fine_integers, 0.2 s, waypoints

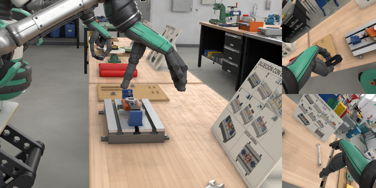R 468 -400 258, 0 1 -100, 100 0 0, 96, tips 15 -12 123, 21 106 124, 4 106 125, -13 107 122, -28 104 102. L 364 312 201, -18 -6 -98, -96 -22 19, 24, tips 15 -29 124, 23 -68 125, 7 -68 125, -10 -42 56, -22 -42 51. Base. Camera 339 -1105 437, 14 95 -27, 99 -14 4
46785,-40021,25788,-22130,-22210,-36,9600,1496,-1205,12306,2111,10565,12424,395,10633,12532,-1254,10669,12162,-2814,10436,10223,36392,31160,20126,23278,-18555,-1488,2431,1532,-2873,12381,2315,-6804,12476,692,-6806,12470,-999,-4211,5625,-2190,-4181,5105,0,0,0

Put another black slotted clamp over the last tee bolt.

46733,-40044,25804,-22127,-22206,-47,9600,1492,-1200,12307,2113,10562,12425,393,10631,12533,-1256,10666,12164,-2816,10434,10224,37725,28649,20190,23162,-18968,-1341,937,1734,-5272,11501,2170,-5519,12102,618,-5521,11989,-1049,-4163,5684,-2154,-4182,5093,-4,-17,0
